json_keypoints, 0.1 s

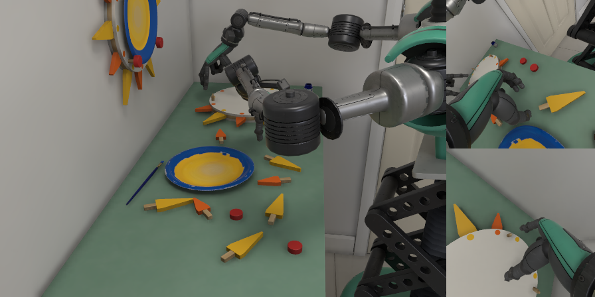R 727 -176 81, -19 -7 -98, 94 28 -20, 96, tips 16 -12 123, 23 102 125, 6 106 126, -10 40 66, -21 39 60. L 449 91 71, 1 1 -100, 10 100 1, 51, tips 14 -13 124, 24 -80 126, 6 -80 125, -10 -40 66, -22 -39 59. Base. Camera 18 1131 603, 42 -78 -46, -89 -46 -3
{"right": {"points": [749.3, -168.0, 198.6, 672.0, -192.0, 92.7, 781.1, -160.0, 69.4], "thumb": [15.6, -12.4, 122.7], "index": [23.2, 102.4, 125.4], "middle": [6.4, 106.1, 125.5], "ring": [-9.8, 40.1, 66.2], "little": [-21.0, 38.8, 59.6]}, "left": {"points": [447.6, 90.1, 191.2, 452.3, 126.1, 71.4, 445.2, 55.3, 71.0], "thumb": [14.5, -13.4, 124.2], "index": [24.0, -79.6, 125.6], "middle": [6.0, -79.6, 125.5], "ring": [-10.0, -40.2, 66.0], "little": [-21.7, -39.1, 59.2]}, "base": [0.0, 0.0, 0.000]}

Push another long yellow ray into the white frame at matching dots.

{"right": {"points": [749.5, -168.4, 198.5, 672.2, -192.3, 92.6, 781.3, -160.5, 69.3], "thumb": [15.5, -12.7, 123.5], "index": [23.6, 106.4, 123.6], "middle": [6.3, 105.6, 125.5], "ring": [-9.9, 40.2, 65.4], "little": [-21.1, 39.3, 59.2]}, "left": {"points": [420.2, 106.8, 190.4, 429.8, 142.5, 70.8, 410.9, 73.8, 70.0], "thumb": [14.6, -12.8, 124.2], "index": [24.0, -79.8, 125.6], "middle": [6.0, -79.7, 125.5], "ring": [-10.0, -40.2, 66.1], "little": [-21.5, -39.1, 58.9]}, "base": [0.0, -0.1, 0.000]}
